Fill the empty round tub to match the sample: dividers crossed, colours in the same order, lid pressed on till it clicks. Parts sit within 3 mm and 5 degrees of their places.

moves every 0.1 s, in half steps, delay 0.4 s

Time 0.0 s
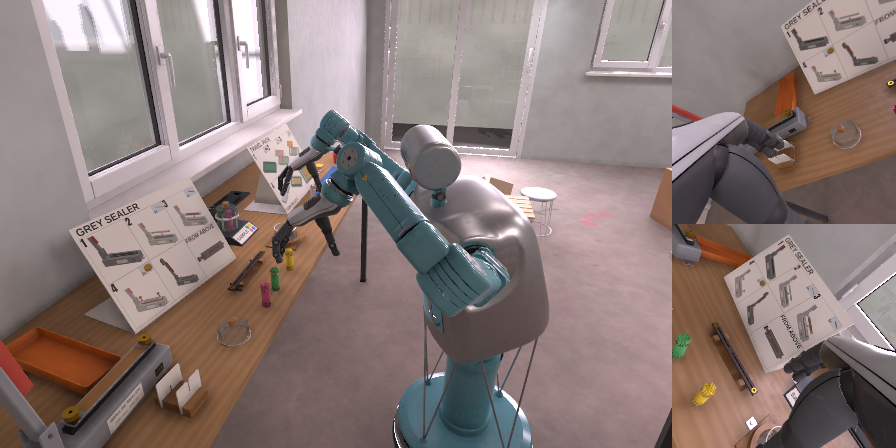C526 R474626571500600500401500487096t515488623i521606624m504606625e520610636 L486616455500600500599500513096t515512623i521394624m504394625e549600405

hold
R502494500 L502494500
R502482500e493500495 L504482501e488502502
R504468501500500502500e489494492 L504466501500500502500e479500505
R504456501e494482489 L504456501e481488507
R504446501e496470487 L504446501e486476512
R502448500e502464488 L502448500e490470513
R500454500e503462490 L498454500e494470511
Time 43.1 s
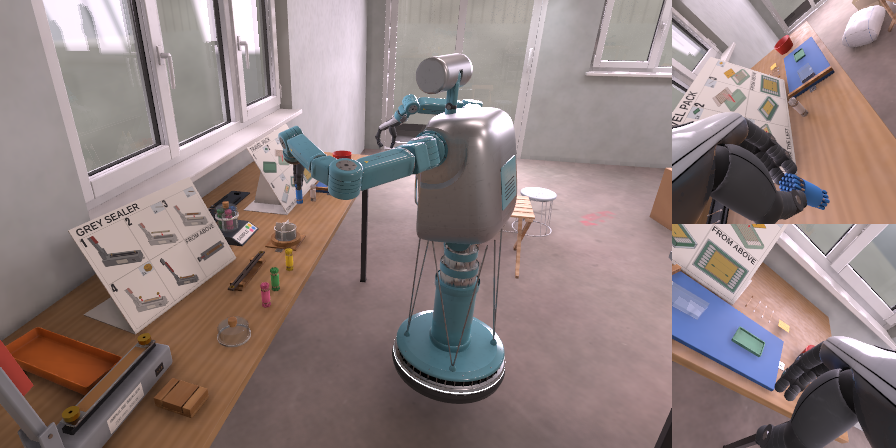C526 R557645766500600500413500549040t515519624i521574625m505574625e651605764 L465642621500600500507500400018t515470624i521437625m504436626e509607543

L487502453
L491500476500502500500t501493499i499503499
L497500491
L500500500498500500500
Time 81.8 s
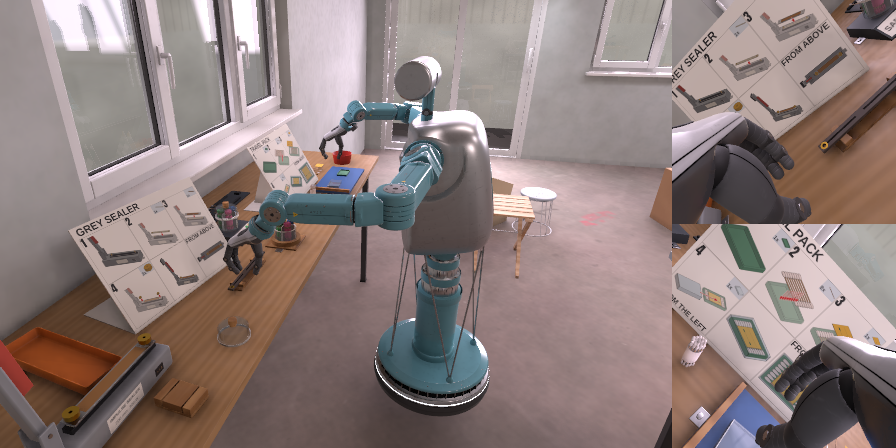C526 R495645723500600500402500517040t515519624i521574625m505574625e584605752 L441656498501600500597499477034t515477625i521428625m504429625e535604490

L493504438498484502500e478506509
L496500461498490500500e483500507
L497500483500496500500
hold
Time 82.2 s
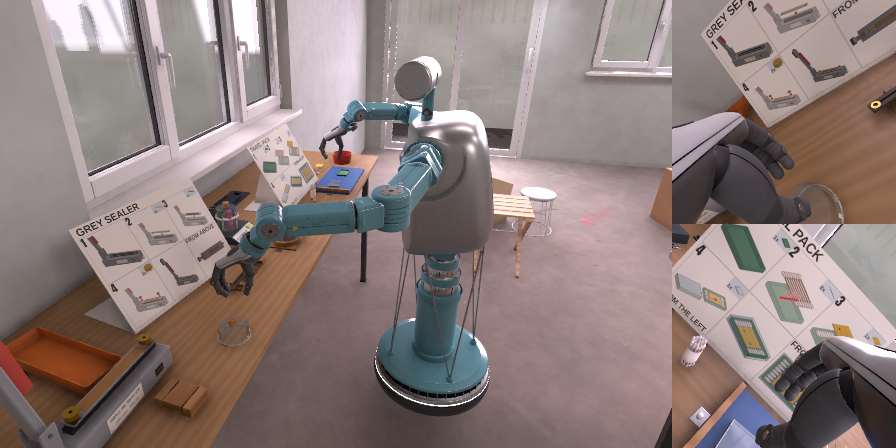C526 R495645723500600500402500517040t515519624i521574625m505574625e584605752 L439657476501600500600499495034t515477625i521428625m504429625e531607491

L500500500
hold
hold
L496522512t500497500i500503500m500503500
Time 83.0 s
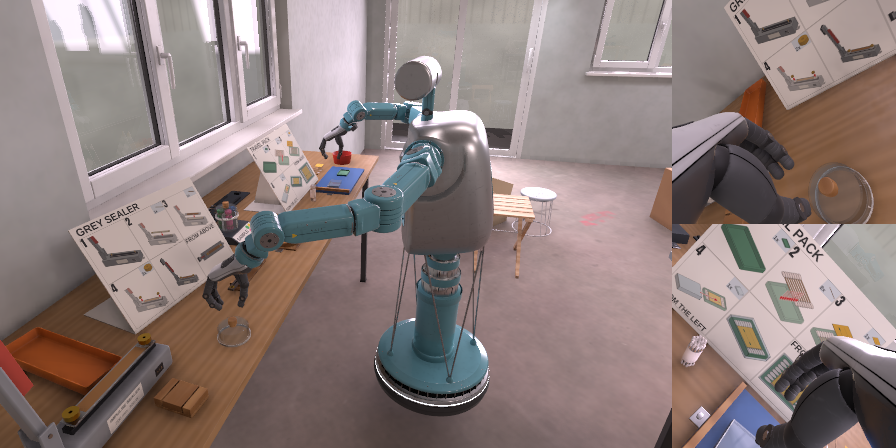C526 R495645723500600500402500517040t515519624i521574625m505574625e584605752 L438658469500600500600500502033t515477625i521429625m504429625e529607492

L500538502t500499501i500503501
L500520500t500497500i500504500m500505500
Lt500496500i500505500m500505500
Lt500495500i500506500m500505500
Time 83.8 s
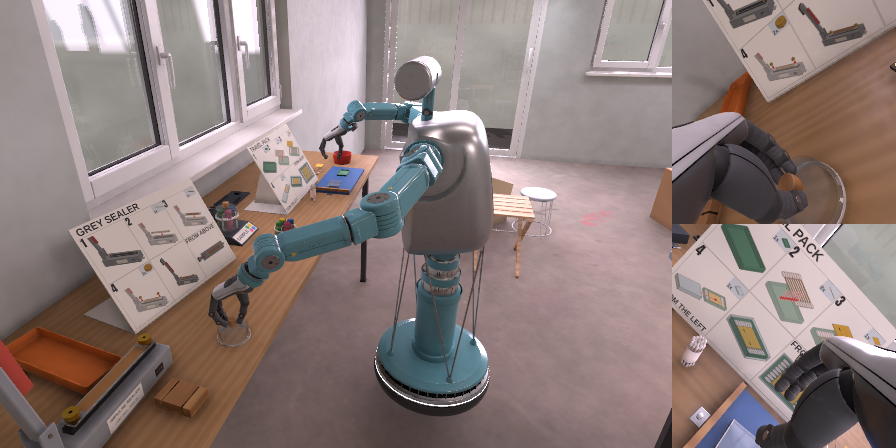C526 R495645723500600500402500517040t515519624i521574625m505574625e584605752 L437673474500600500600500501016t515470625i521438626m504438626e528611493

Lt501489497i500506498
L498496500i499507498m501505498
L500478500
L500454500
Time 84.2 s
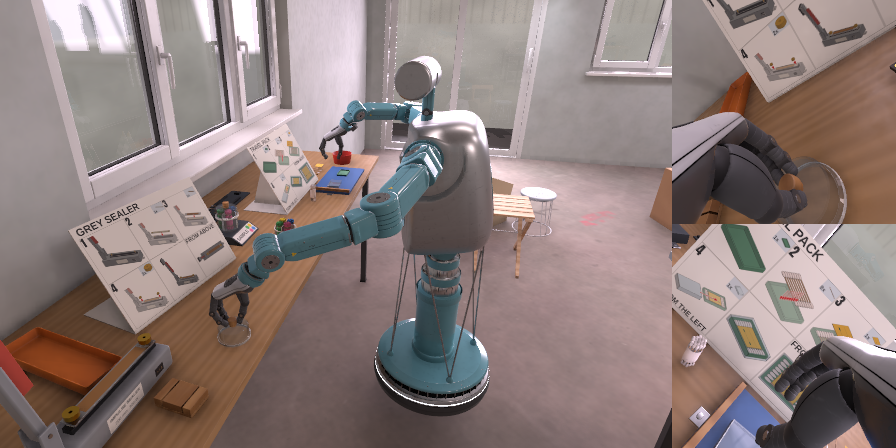C526 R495645723500600500402500517040t515519624i521574625m505574625e584605752 L437673474500600500600500501014t515468624i521439625m504439625e528611493

L500426500
L501408504
L504406525
L509418550
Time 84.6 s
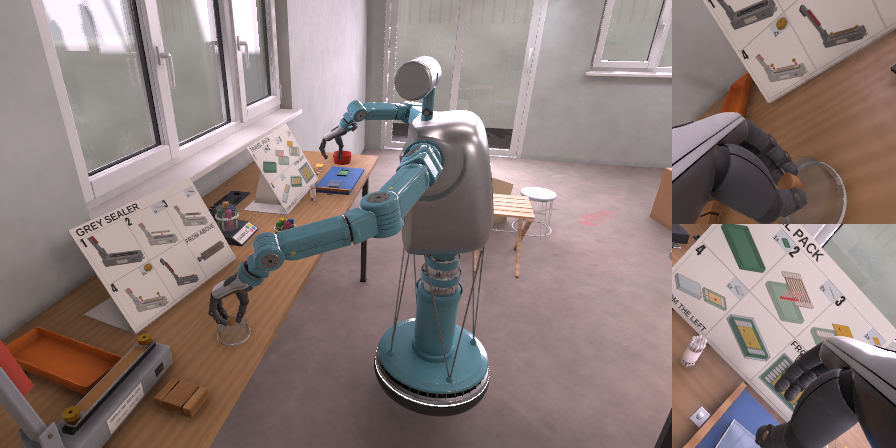C526 R495645723500600500402500517040t515519624i521574625m505574625e584605752 L437671474500600500600500501014t516468624i521439625m504439625e528611493

L512448577t501488497
L516478595t501487496i500508497
L518498606t501485496i500509497m500506498
L518502608t501485495i499510497
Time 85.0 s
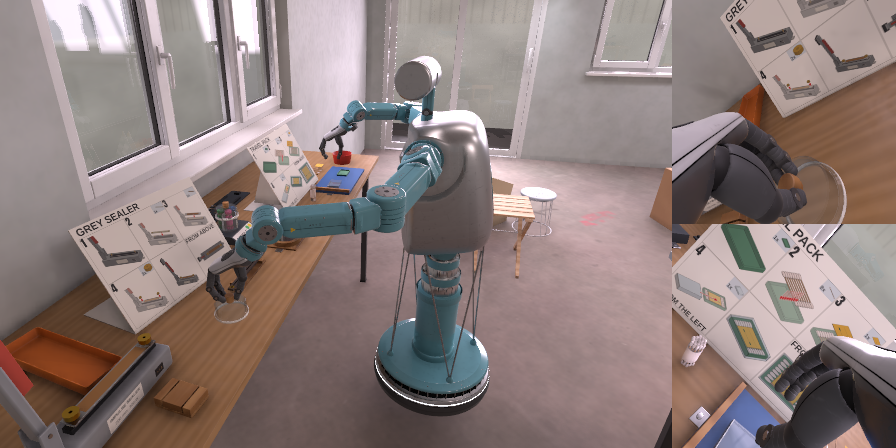C526 R495645723500600500402500517040t515519624i521574625m505574625e584605752 L437651477500600500600500501014t516468624i521439625m504439625e532605491

L520502608i499509497
L518502608
L518502608
L518502608
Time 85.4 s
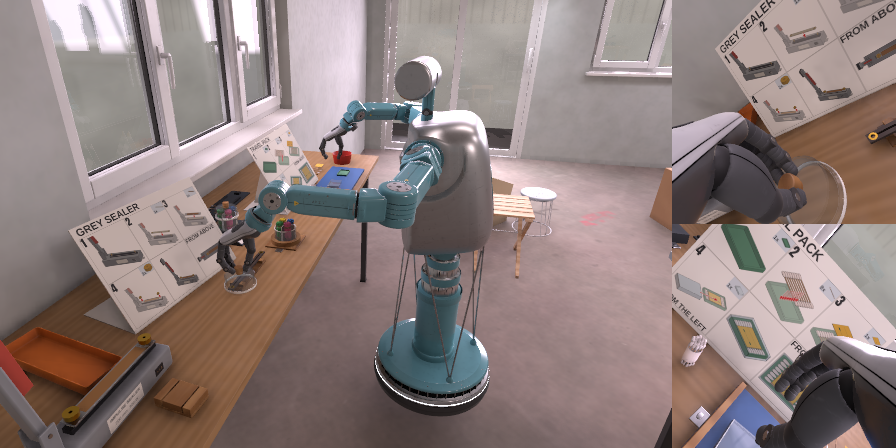C526 R495645723500600500402500517040t515519624i521574625m505574625e584605752 L441647498500600499600501502013t516468624i522440625m504439625e537602489

L518502608
L518502608e459514516
L518500608e454514521
L518500608e445516530
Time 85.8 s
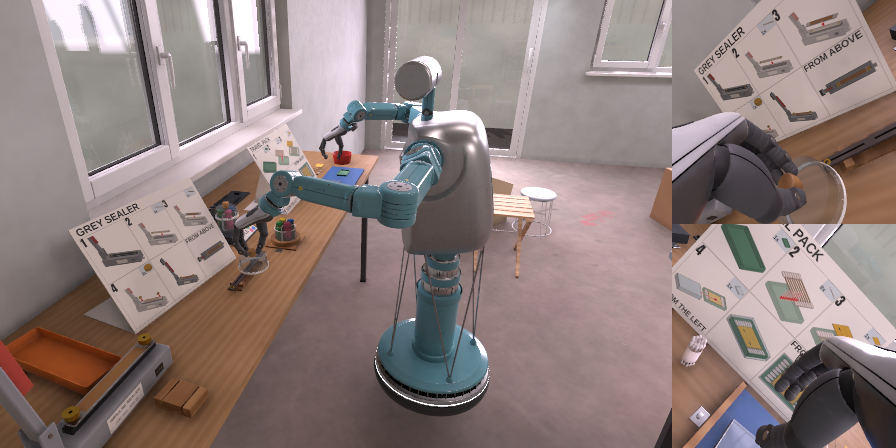C526 R495645723500600500402500517040t515519624i521574625m505574625e584605752 L445647521499600499600501502013t516467624i521439625m504439626e535604490

L518502608500502498500
L518502608
L518502608
L518502608
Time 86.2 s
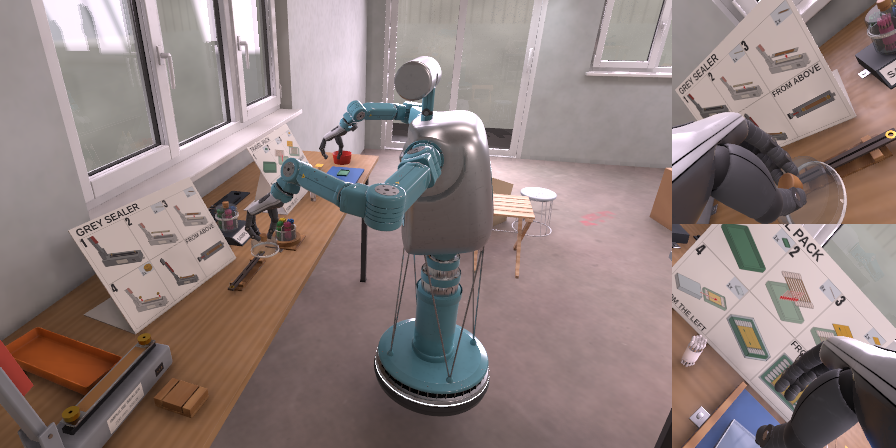C526 R495645723500600500402500517040t515519624i521574625m505574625e584605752 L449647541499600500600501502013t516467624i521439625m504439626e528606493

L518500606e431516566
L518500606e432512573
L517500602e437510579
L516502594
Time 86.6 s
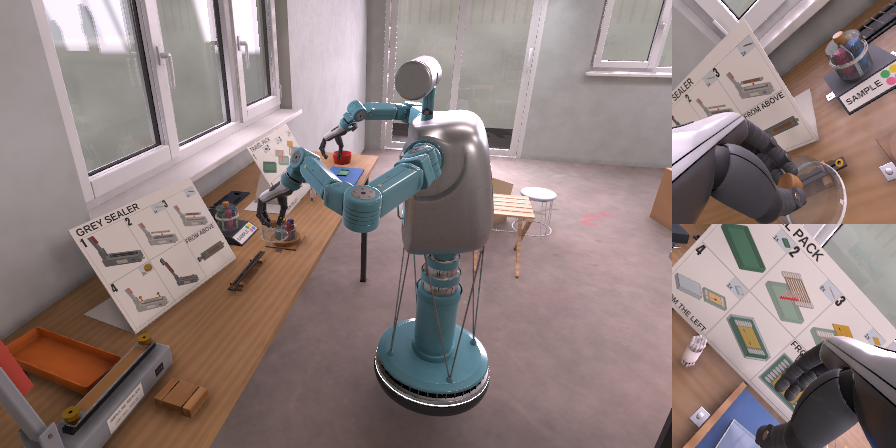C526 R495645723500600500402500517040t515519624i521574625m505574625e584605752 L454648567500600500600500501013t516467624i521439625m504439626e511613505

L513502575
L508500552
L504500527t501488496i499508497
Lt501490497i499506498m500505498
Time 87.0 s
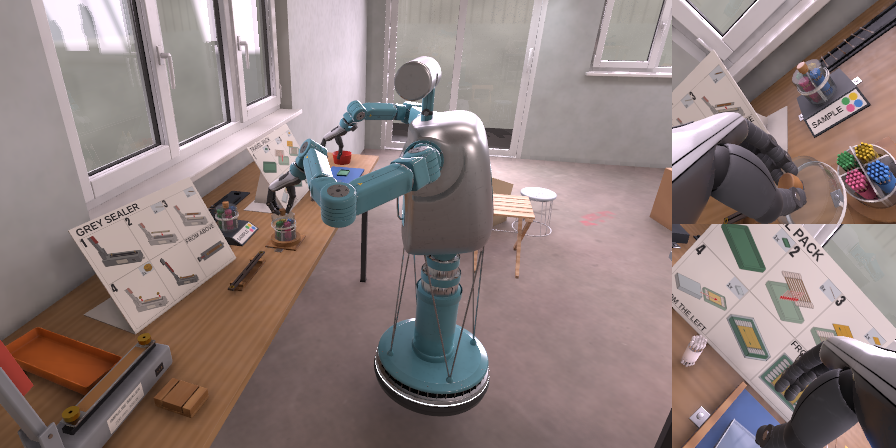C526 R495645723500600500402500517040t515519624i521574625m505574625e583605752 L458648589500600500600500501013t516467624i521439625m504439626e498615521

hold
hold
L489502506
L478504513498500498500
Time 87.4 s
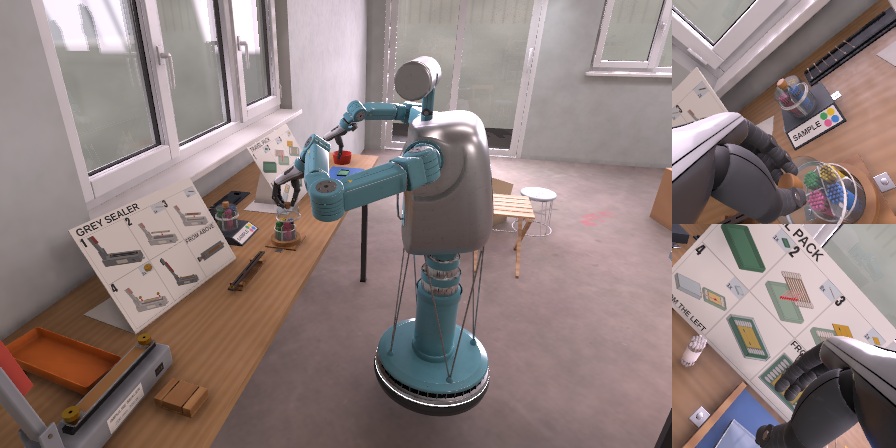C526 R495645723500600500402500517040t515519624i521574625m505574625e584605752 L459648598500600499600500501013t516468624i521439625m504439626e495616528

L478512511
L487520508498500498500
L495526503
L498528502
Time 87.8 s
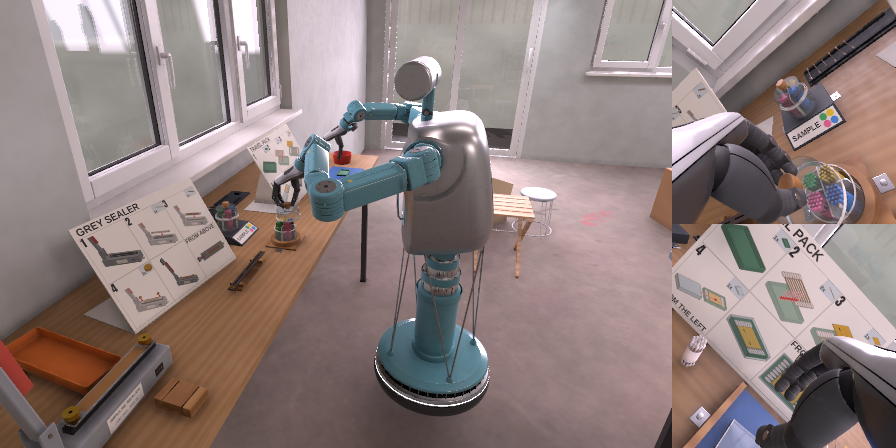C526 R495645723500600500402500517040t515519624i521574625m505574625e584605752 L458649599501600500600499501014t516468624i521439625m503439625e494616530

L500530500
L500528498
L500526500
L500522500
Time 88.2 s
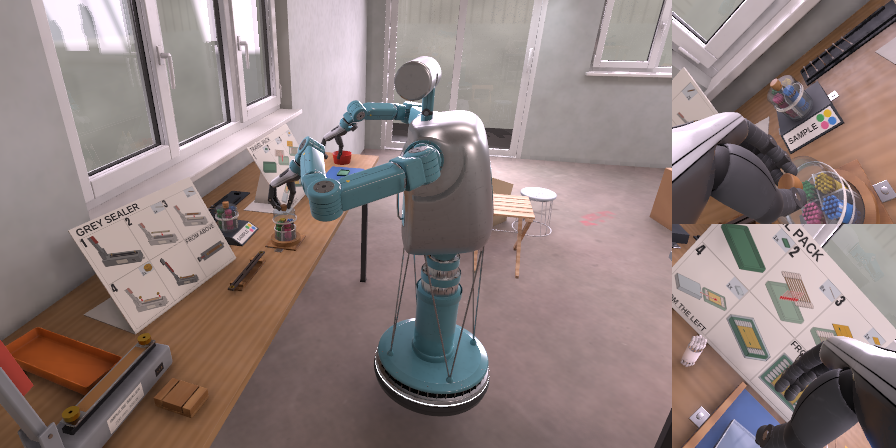C526 R495645723500600500402500517040t515519624i521574625m505574625e584605752 L455653601502600498600498501014t516468624i521439625m503439625e494618531

L500512500
hold
Lt500490497m501505498
hold
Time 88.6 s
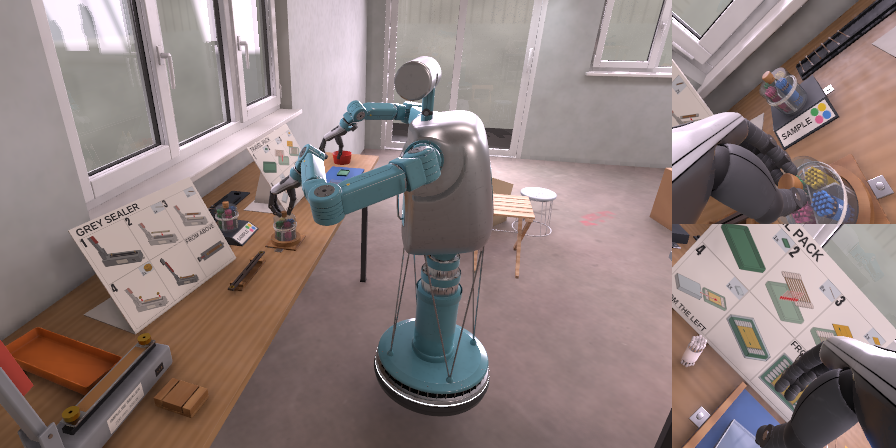C526 R495645723500600500402500517040t515519624i521574625m505574625e584605752 L455659601502600498600498501014t516468624i521439625m503439625e495621530

hold
L500508500
L500516500
L500520500t500488497
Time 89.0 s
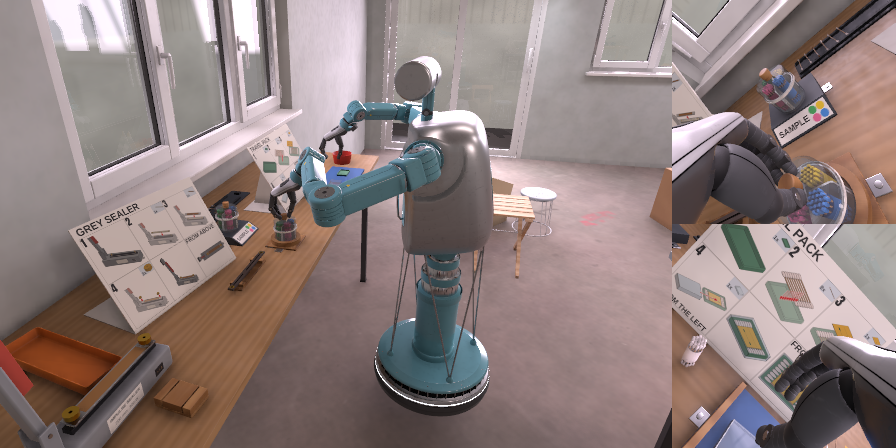C526 R495645723500600500402500517040t515519624i521574625m505574625e584605752 L455660601502600498600498501014t516468624i521439625m504439625e495621530

L500526498t500486496i500507498
Lt500485496i500508498m500505498
Lt501484495i500509497
L500514498e500496500
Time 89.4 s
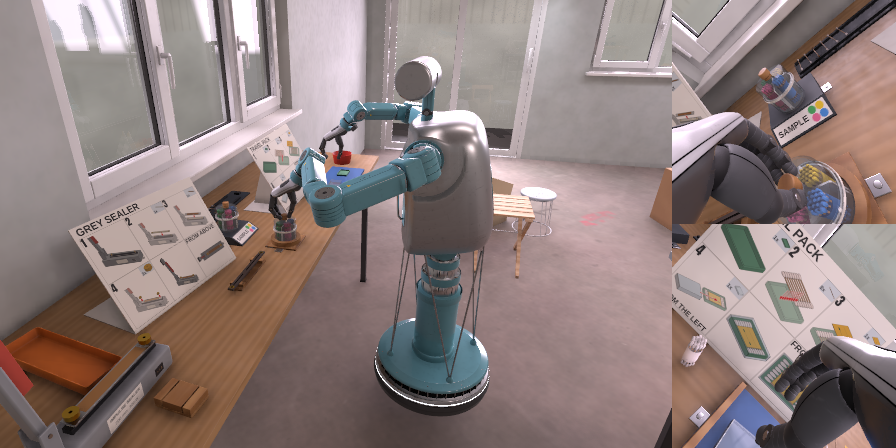C526 R495645723500600500402500517040t515519624i521574625m505574625e584605752 L455661601501600499600499501014t516469624i521440625m504440625e495622530

L500504498i499508497
L500494498
L500488498
L500488500t501487497i499507498m501504499
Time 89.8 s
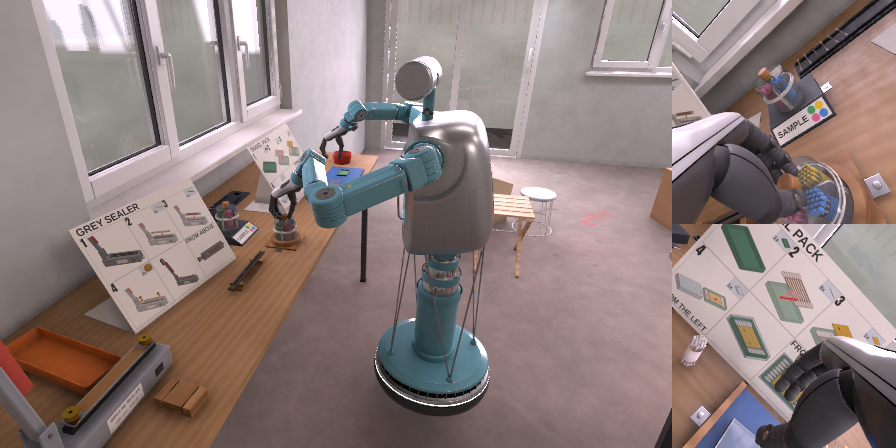C526 R495645723500600500402500517040t515519624i521574625m505574625e584605752 L455661601501600499600499501013t516469624i521441625m504440624e495622530

L500492500t500489497i500506498
hold
hold
hold
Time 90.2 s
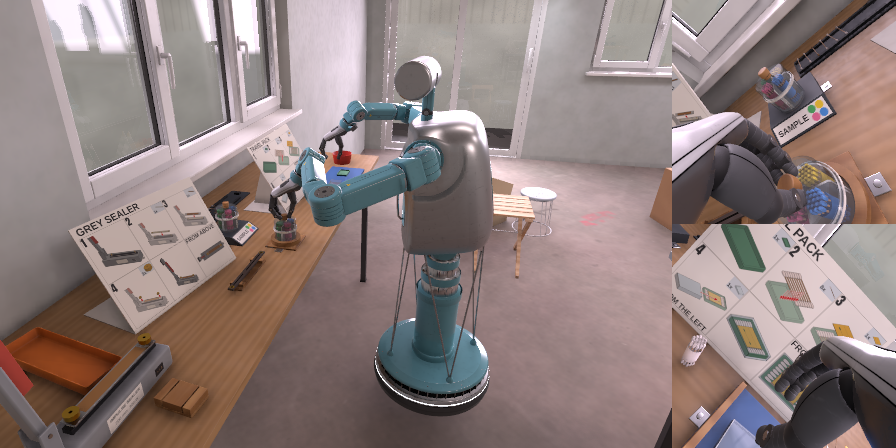C526 R495645723500600500402500517040t515519624i521574625m505574625e584605752 L455660601502600498600498501013t516468624i521440625m504440625e495621530

L500502500
L500506502t500492498i499505499m500504499
Lt500497499i500502499m500501499
L500502500t500501500i500499500m500499500
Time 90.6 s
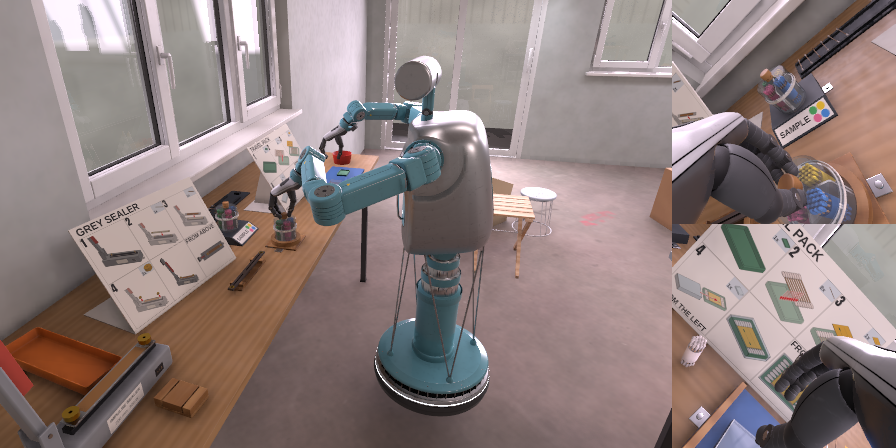C526 R495645723500600500402500517040t515519624i521574625m505574625e584605752 L455659601502600498600498501014t516468624i522440625m504439625e495620530

Lt500501500i500499500
Lt500502500i500498500m500498500
Lt500502500i500498500m500497500
Li500498500
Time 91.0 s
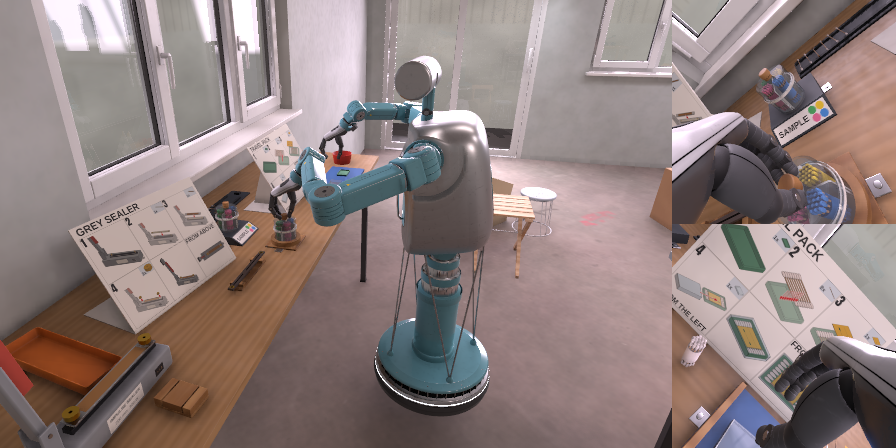C526 R495645723500600500402500517040t515519624i521574625m505574625e584605752 L455660601502600498600498501016t515470624i522439625m504438625e495621530

hold
L500498500i500499500
L500482500i500499500
L502462498t500502500i499497500m500498500
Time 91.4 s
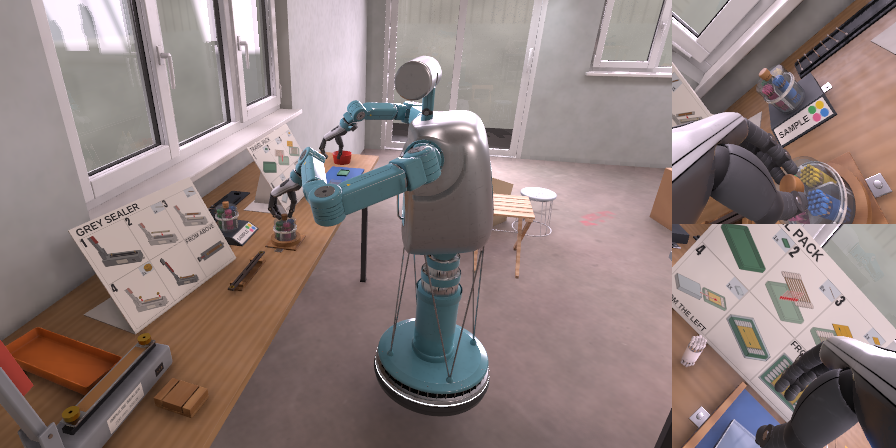C526 R495645723500600500402500517040t515519624i521574625m505574625e584605752 L455660601502600498600498501021t515472624i522437625m504435626e495621530

L512444490t500507500i499491500m500492500
L522436477500500502500t500511500i500488500m500489500
L536438465502500502500
L543446458502500502500i500495500
L538458463
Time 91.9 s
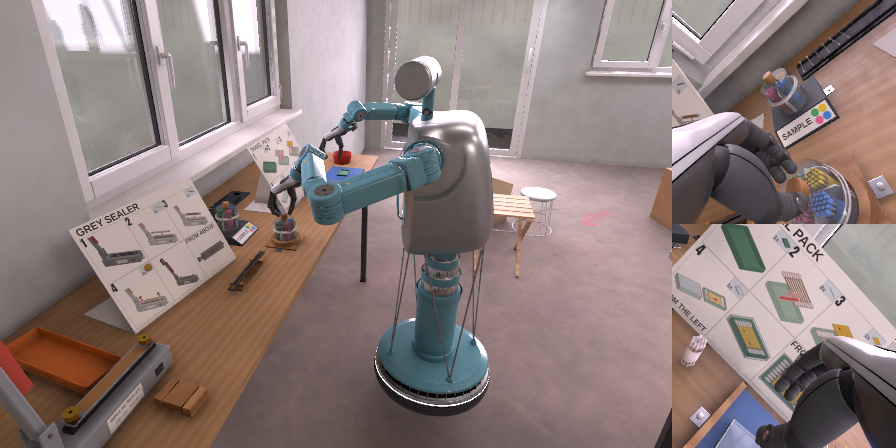C526 R495645723500600500402500517040t515519624i521574625m505574625e584605752 L456654600502600498600498501024t515473624i521434625m504434626e494618530

L526470474
L514486486e506486487
L505494497500500500500
hold
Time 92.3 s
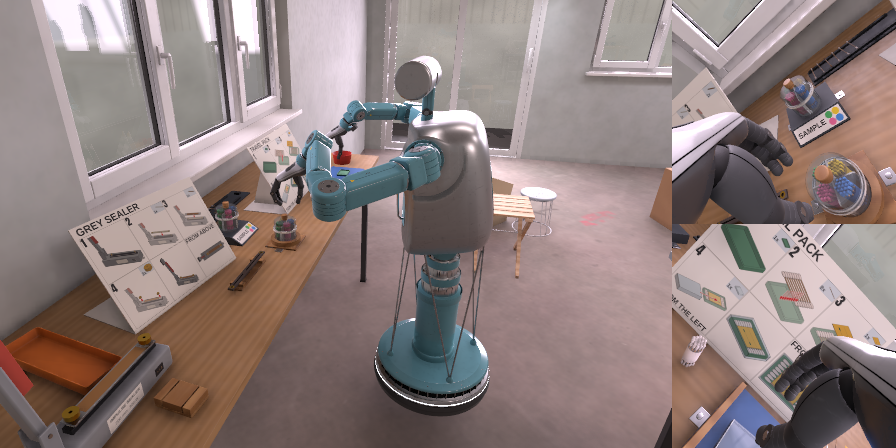C526 R495645723500600500402500517040t515519624i521574625m505574625e584605752 L463642593500600500600500501044t515483624i521423625m504424626e497613522

hold
hold
hold
hold
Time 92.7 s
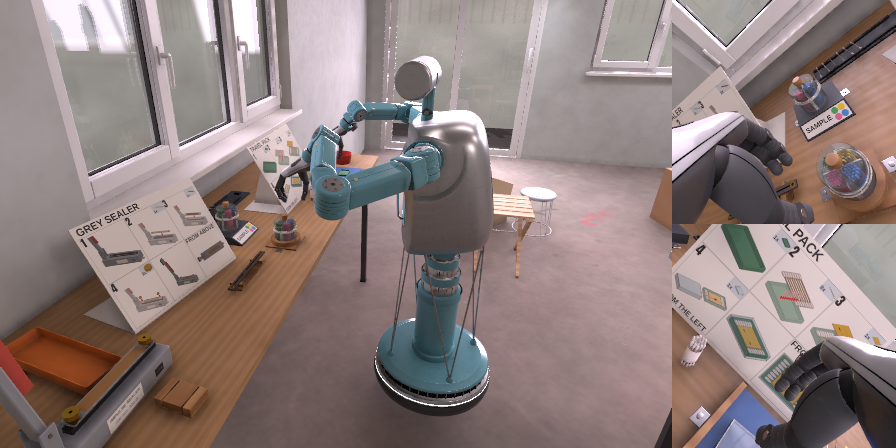C526 R495645723500600500402500517040t515519624i521574625m505574625e584605752 L466639590500600500600500501045t515483624i521423625m504423626e498611521

hold
hold
hold
hold
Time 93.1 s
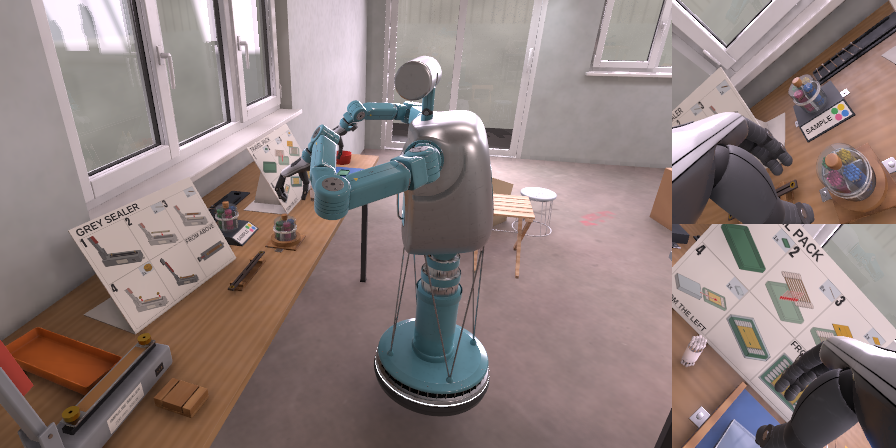C526 R495645723500600500402500517040t515519624i521574625m505574625e584605752 L466639590500600500600500501045t515483624i521423625m504423626e498611521

hold
hold
hold
hold
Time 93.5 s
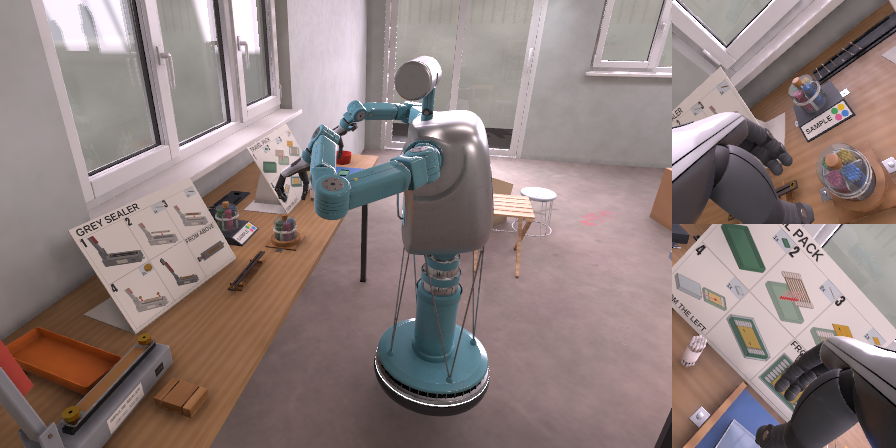C526 R495645723500600500402500517040t515519624i521574625m505574625e584605752 L466639590500600500600500501045t515483624i521423625m504423626e498611521

done
